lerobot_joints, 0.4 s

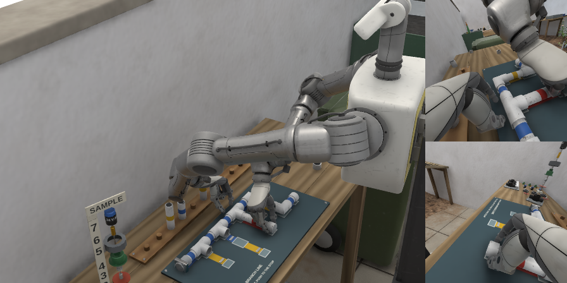R joints 46 39 -89 113 70 -35 2, 363 4 30, -39 6 -92, 16 99 0, 18, tips 15 26 134, 17 72 136, 7 49 67, -11 47 60. L joints 74 17 -128 51 -2 52 87, 539 -24 42, -40 6 -91, 14 99 0, 19, tips 15 -26 134, 16 -75 135, 7 -47 80, -11 -44 72. Torso joints 922. Base. Camera -135 1336 1245, 40 -75 -52, -89 -45 -4
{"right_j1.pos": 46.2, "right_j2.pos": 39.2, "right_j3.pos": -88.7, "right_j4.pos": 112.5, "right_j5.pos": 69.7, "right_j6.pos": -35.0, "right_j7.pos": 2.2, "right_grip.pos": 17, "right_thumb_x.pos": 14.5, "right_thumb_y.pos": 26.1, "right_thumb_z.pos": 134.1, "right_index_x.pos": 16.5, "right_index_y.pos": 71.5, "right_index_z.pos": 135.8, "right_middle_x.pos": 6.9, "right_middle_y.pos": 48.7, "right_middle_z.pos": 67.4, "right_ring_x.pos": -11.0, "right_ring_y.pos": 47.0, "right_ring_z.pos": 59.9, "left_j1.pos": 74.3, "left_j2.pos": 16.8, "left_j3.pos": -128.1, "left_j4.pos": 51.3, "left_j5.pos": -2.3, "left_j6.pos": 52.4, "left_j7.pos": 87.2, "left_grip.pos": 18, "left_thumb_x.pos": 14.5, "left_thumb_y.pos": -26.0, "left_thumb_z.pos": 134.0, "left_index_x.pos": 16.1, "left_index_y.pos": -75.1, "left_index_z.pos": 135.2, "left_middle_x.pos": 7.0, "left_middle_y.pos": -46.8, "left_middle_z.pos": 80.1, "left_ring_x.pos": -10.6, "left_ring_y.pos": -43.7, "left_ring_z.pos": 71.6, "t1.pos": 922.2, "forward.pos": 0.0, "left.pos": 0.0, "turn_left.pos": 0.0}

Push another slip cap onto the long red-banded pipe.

{"right_j1.pos": 45.8, "right_j2.pos": 39.2, "right_j3.pos": -88.6, "right_j4.pos": 112.9, "right_j5.pos": 67.6, "right_j6.pos": -35.3, "right_j7.pos": 3.2, "right_grip.pos": 20, "right_thumb_x.pos": 14.3, "right_thumb_y.pos": 23.9, "right_thumb_z.pos": 134.2, "right_index_x.pos": 16.7, "right_index_y.pos": 73.3, "right_index_z.pos": 135.9, "right_middle_x.pos": 6.9, "right_middle_y.pos": 47.9, "right_middle_z.pos": 68.0, "right_ring_x.pos": -11.0, "right_ring_y.pos": 47.1, "right_ring_z.pos": 60.0, "left_j1.pos": 79.5, "left_j2.pos": 23.0, "left_j3.pos": -125.3, "left_j4.pos": 61.5, "left_j5.pos": -4.8, "left_j6.pos": 45.4, "left_j7.pos": 88.3, "left_grip.pos": 30, "left_thumb_x.pos": 12.7, "left_thumb_y.pos": -17.9, "left_thumb_z.pos": 133.9, "left_index_x.pos": 16.0, "left_index_y.pos": -84.2, "left_index_z.pos": 135.5, "left_middle_x.pos": 6.1, "left_middle_y.pos": -46.9, "left_middle_z.pos": 80.3, "left_ring_x.pos": -10.6, "left_ring_y.pos": -43.8, "left_ring_z.pos": 71.6, "t1.pos": 922.2, "forward.pos": -0.1, "left.pos": 0.0, "turn_left.pos": 0.0}
